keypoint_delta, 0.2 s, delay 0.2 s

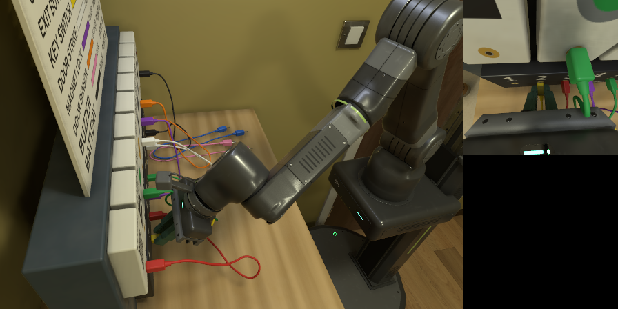R -100 555 357, -60 80 -4, -22 -12 97, 13. Camera 643, 5 68 73, 100 -7 0

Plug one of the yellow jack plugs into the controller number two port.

R497501500496496511502499486
